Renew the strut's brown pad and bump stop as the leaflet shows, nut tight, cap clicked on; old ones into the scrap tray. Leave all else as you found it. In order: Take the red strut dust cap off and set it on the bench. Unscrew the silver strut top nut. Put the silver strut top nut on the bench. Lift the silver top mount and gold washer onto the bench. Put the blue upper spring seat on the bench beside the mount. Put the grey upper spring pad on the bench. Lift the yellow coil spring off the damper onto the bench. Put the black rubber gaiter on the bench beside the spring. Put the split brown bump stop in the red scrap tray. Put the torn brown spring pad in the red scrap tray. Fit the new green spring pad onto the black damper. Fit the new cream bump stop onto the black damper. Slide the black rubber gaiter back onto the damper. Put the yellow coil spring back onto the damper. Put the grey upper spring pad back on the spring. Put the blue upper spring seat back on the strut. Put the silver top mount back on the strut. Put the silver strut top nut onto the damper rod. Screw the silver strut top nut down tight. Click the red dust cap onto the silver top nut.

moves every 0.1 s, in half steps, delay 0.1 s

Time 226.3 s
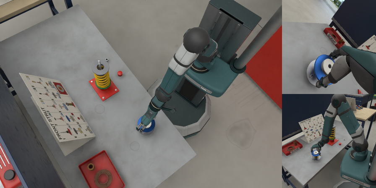C567 R523823341500600500429500430089t516496624i522599625m504600625e560688382

R468422533500512500500
R454424546500518500500t499526501m501491500
R442428558500522500500
R435430563500524500500
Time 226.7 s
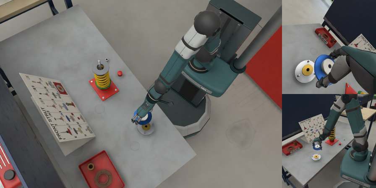C567 R516808348500600500422500437089t515496624i522599625m504600625e569680395

R433432566502524500500
R433432566502524500500
R432432568500524500500
R432432568500522502500
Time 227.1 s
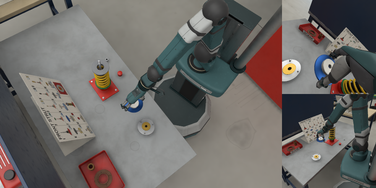C567 R503794360501600500413500451089t514496624i522599625m504600625e577676406

R432432568502522502500
R432432568502522500500
R432432570502522500500t502526501i498481502m501490500
R432432570500520502500
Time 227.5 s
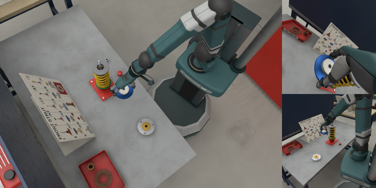C567 R490780373501600500406501466089t514496624i522599625m504600625e581674411

R434432570500520502500
R434432568500518502500
R434432568502518500500
R434432570502518500500
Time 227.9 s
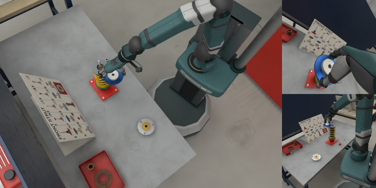C567 R477766386500600499402500479089t515495624i521599625m504600625e582674413

R439438565500516500500
R444446560500514502500
R454466549500510502500
R463488540502508502500
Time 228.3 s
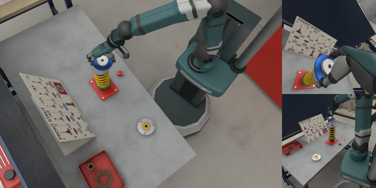C567 R465754398500600500401500490089t515495624i521599625m504600625e578675414

R473512530500506500500
R482532522500504500500
R490536512
R497530505
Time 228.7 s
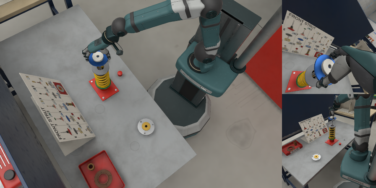C567 R460757403500600500400500493089t515495624i521599625m504600625e572676415

R500516502
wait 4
R500498500500500500500
hold
hold
R502508502
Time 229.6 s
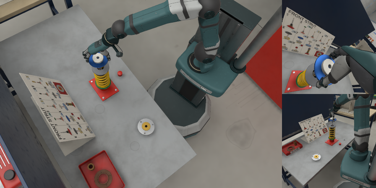C567 R460761404500600500400500494089t515495624i521599625m504600625e571677415

R502518502
R502528500
R502530500
R500534500
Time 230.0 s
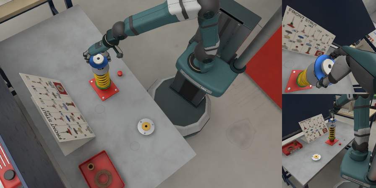C567 R460764404500600500400500494089t515495624i521599625m504600625e570677415

R500540500
R500550500
R500556500
R500546500
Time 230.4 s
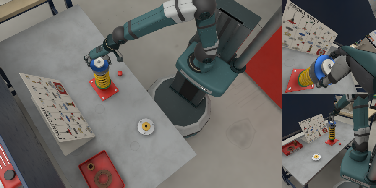C567 R460773404500600500400500494089t515495624i521599625m504600625e566678414

R500530500
R500512500
hold
hold
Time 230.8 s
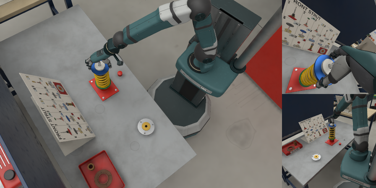C567 R460780404500600500400500494089t515495624i521599625m504599625e563679414

hold
R502500500t501513502i499491502m501496501
Rt500499500i500499500m500499500
Rt500498500i500502500m500502500
R500502500t500496500i500504500m500504500
Rt500494499i500506499m500506500
Rm500505500
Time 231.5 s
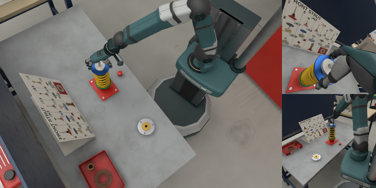C567 R460780404500600500400500493094t515492624i522601625m504601625e563679414

hold
Rt501500500
R500490500t500501500i500499500
R500474500
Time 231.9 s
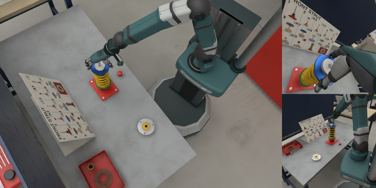C567 R460780404500600500400500493096t515487623i522607624m504607625e563679414

R504452497
R507432495500498500500
R517438484500496500500
R533468469500492500500
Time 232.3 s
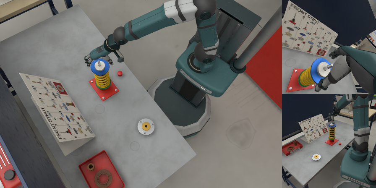C567 R461769403500600500400500493096t515488623i522606624m504607625e567678414

R550506452500488500500
R564536439500486500500
R570554432500484500500
R574560429500482500500
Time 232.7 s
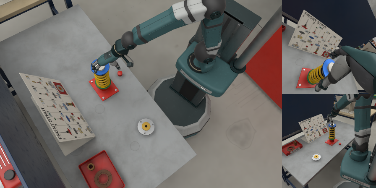C567 R472772393500600500401500484096t515488623i522606624m504607625e575676414

R576562428500480498500
R576560427500478498500
R576562427500478500500
R576562427498478500500
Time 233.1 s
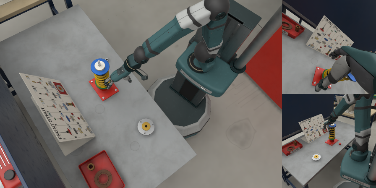C567 R487784379500600501405500470096t515488623i522606624m504607625e578675412

R577560424500476498500
R577560424500474498500
R577560424500474500500
R575560425498474500500
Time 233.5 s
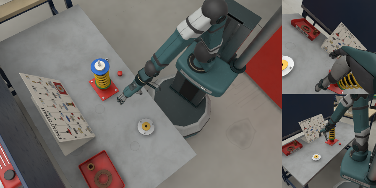C567 R502797365500600501411500454096t515488623i522606624m504607625e576676408

R577562424498474498500
R576566427500474498500
R567576434500476498500
R553588447498480500500
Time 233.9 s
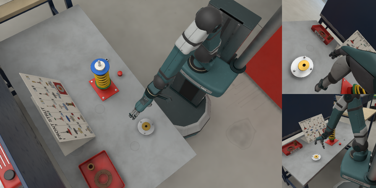C567 R517810351500600501422500438096t515488623i522606624m504607625e571679399

R538584462498488500500
R521566480
R508540490500498498500
hold
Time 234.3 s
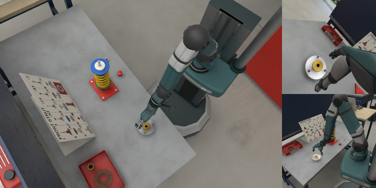C567 R523825346500600500426500432096t515488623i522606624m504607625e560687385

R502504498
hold
hold
R500500500
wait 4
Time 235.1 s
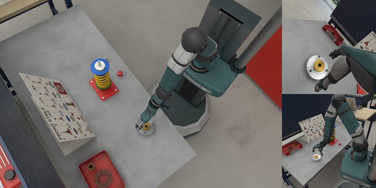C567 R523826345500600500427500432096t515488623i522606624m504607625e558689383

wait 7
R501508494500498500500
R501518485500496500500
R499530476498496500500
R499540472498494500500
R500542480
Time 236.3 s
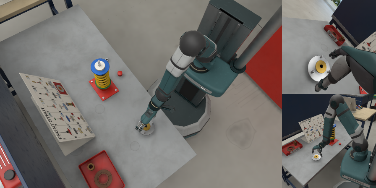C567 R523830342500600500428500431096t515488623i522606624m504607625e556691380

R500538492
R502530498
R502524500
R500514500
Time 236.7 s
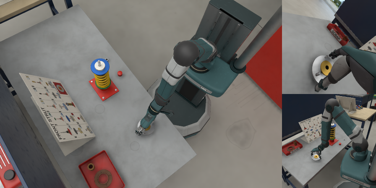C567 R523838340500600500429500429096t515488623i522606624m504607625e552698374

hold
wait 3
Rt500504501i500497501m500497500
Rt500511502i500490502m500495500
Rt500507502
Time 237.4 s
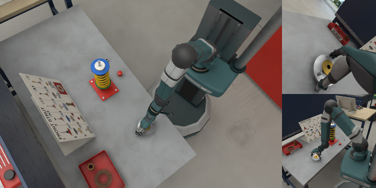C567 R523839340500600500429500429096t515488623i522605624m504606625e551700373

R500500500t500504501i500495501m500495500
Ri499499501m500495500
Rm500495500
Rt500509502i499494501m500499500
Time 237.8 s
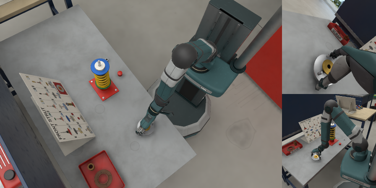C567 R523839340500600500429500429095t515491624i521602625m504600625e551700373

Rt500518503i500487502m500496501
Rt501527503i500481502m500492501
Rt501528502i499481502m500491500
Rt500528502
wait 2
R500492500
R500482500
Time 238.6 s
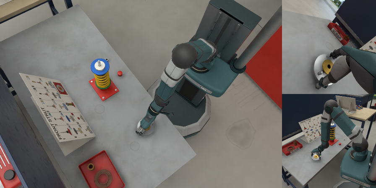C567 R523839340500600500429500429091t515493624i522600625m504600625e551700373

R500472500
R500466500
R500462500
R498462500
